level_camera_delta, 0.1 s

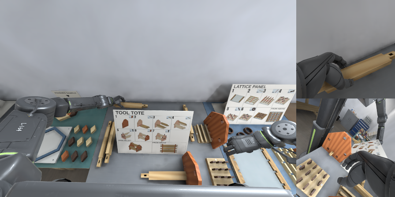R 383 533 116, 2 100 -3, -100 2 -5, 30, tips 12 18 105, 20 60 105, 5 60 105, -8 34 55, -18 33 50. L -187 658 477, 43 90 0, 0 0 -100, 32, tips 13 -17 104, 20 -61 105, 5 -61 105, -8 -33 49, -17 -32 45. Base. Camera 738, 0 78 63, 100 0 0

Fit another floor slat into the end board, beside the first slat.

R500500500500500500500t500500499m500500499r500500500l500500500 L488438465500501499486t503469489i498517496m499516495r500500500l501500500 B500500500
